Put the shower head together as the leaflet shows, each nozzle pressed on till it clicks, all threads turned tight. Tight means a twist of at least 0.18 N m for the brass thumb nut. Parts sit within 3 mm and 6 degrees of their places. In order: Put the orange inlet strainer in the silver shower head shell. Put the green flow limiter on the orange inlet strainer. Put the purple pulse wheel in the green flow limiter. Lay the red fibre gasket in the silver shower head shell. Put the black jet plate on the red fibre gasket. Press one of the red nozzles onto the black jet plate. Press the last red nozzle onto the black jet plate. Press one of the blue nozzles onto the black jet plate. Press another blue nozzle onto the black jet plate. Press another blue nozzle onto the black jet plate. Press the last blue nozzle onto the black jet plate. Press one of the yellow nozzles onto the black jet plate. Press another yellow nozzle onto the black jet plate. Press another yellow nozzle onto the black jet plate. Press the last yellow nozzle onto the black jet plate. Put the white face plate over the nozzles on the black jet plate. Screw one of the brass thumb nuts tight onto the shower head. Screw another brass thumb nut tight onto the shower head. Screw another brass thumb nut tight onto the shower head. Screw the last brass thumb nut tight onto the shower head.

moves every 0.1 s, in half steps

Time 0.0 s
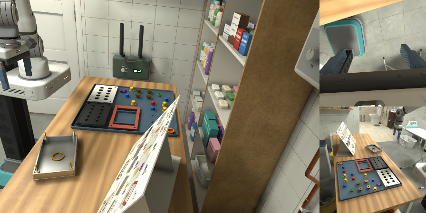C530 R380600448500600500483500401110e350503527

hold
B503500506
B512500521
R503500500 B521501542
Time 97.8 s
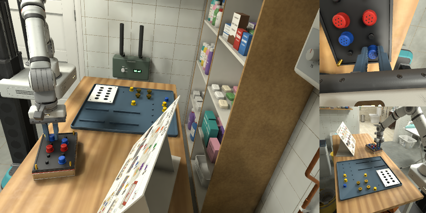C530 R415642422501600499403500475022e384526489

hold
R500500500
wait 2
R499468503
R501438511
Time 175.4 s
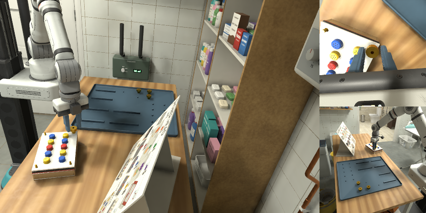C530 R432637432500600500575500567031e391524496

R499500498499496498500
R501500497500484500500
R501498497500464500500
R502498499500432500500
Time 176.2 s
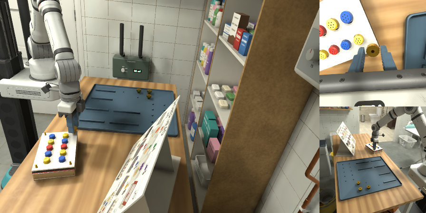C530 R432637432500600500497500600031e391524496

R500500500500386500500
R500500500500386500500
R498500501500386500500
R498498501501388502500
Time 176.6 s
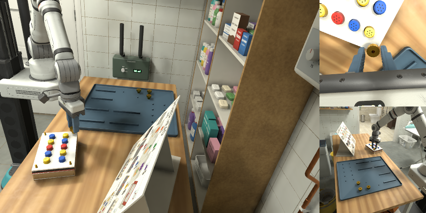C530 R432637432500600500424501565031e391524496

R500500500501388502500
R502500499500386500500
R500500500500386500500
R498498501500388500500
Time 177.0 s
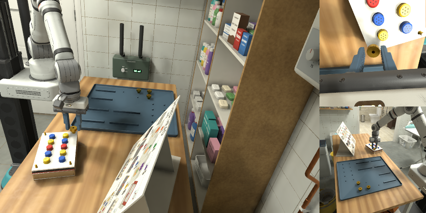C530 R432636432500600500401500489031e391524496

R500500500500388500500
R500500500500386500500
R500500500500386500500
R500500500500388500500
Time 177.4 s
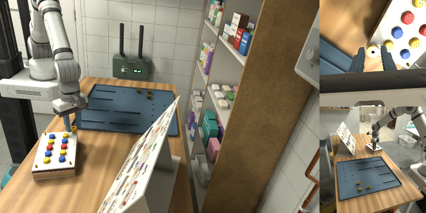C530 R432636432500600500441500420031e391524496

R500500500500388500500
R500500500500386500500
R500500500500386500500
R500500500500388500500
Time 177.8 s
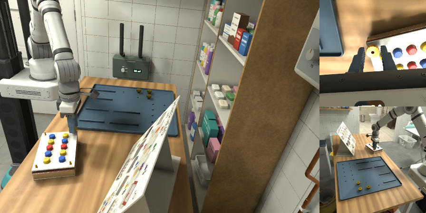C530 R432637432501600500519500402031e391524495

R500498500498388501500
R500498500498386501500
R500500500500386500500
R500500500500388500500
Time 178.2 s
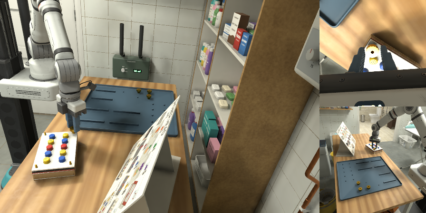C530 R432636432500600500585500447031e391524496

R500500500500394500500
R500498500500432500500
R500500500500474500500
hold
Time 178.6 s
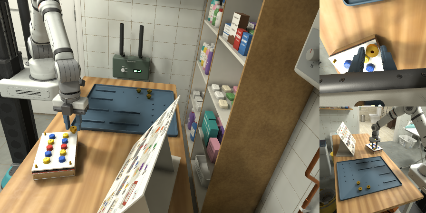C530 R432636432500600500600500495031e391524496

hold
R500500500500500500487
hold
hold
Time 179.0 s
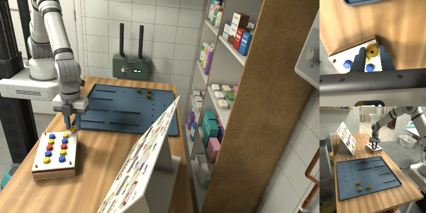C530 R432637432500600500600500495024e391524496

hold
hold
hold
R502498499500504500500
R502498499500518500500
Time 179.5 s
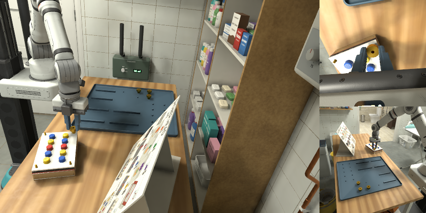C530 R432637432500600500600500493023e391524495

R502498499500536500500
R502498499500568500500
R502498499500596500500
R502498499500612500500
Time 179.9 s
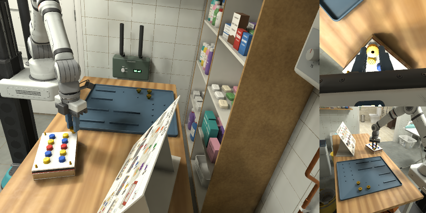C530 R432637432500600500582500443023e391524495

R502498499500614500500
R502498499500614500500
R502498499500614500500
R502498499500616500500
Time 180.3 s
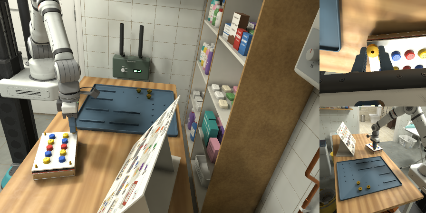C530 R432637432500600500514500401023e391524495

R502498499500616500500
R502498499500614500500
R502498499500614500500
R502498499500614500500
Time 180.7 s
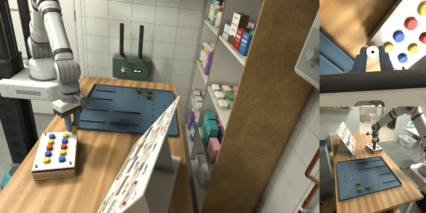C530 R432637432500600500436500423023e391524495

R502498499500614500500
R502498499500616500500
R502498499500616500500
R502498499500614500500
